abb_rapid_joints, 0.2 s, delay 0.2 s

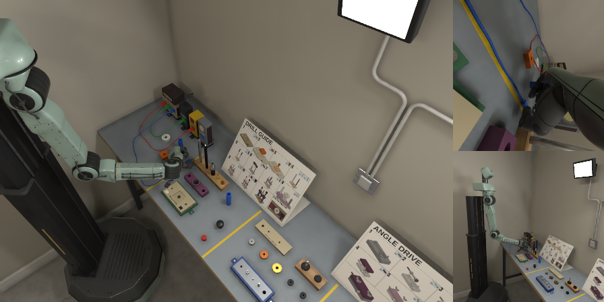R joints -12 2 77 59 -72 -147, 482 275 16, 52 47 -72, -63 77 5, 12, tips 22 34 129, 23 79 130, 8 52 90, -13 48 80. Torso joints 825. Base. Camera 741 -776 1379, -4 63 -77, 100 6 0
MoveAbsJ [-12.2,2.2,77.4,58.7,-72.4,-146.9], vmax, fine, tool0;
g_MoveTo 12.4;
Set_thumb [22.1,34.0,129.0];
Set_index [23.2,78.8,130.4];
Set_middle [8.3,52.3,89.6];
Set_ring [-13.4,48.3,79.6];
Set_torso [825.5];
Set_base [0.0,0.0,0.0];

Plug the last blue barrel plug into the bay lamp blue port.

MoveAbsJ [-12.2,2.8,74.8,59.2,-71.3,-148.8], vmax, fine, tool0;
Set_thumb [21.9,33.5,128.9];
Set_index [22.5,79.1,130.3];
Set_middle [8.2,52.3,89.7];
Set_ring [-13.4,48.3,79.7];
Set_base [-0.1,0.0,0.0];
